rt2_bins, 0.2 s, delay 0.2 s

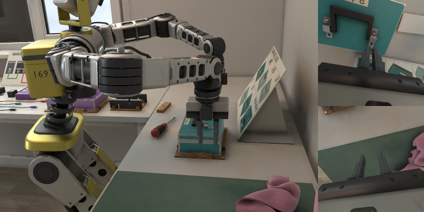R 421 -269 132, 0 0 -100, 97 -25 0, 30. L 495 27 127, 0 0 -100, 25 97 0, 8. Base. Camera 281 -1114 552, 1 94 -34, 100 -3 -6

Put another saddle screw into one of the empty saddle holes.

0 128 128 128 128 128 128 185 128 128 121 128 128 128 243 128 128 128
